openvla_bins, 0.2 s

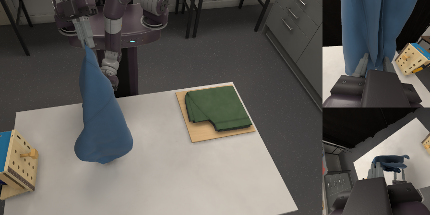R -209 -180 739, 23 94 24, -94 16 29, 3. L -245 -15 1027, -17 93 -33, -98 -16 6, 45. Base. Camera 1139, 5 -60 -80

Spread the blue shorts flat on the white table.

128 128 128 128 128 128 14 128 128 128 128 128 128 122 128 128 128
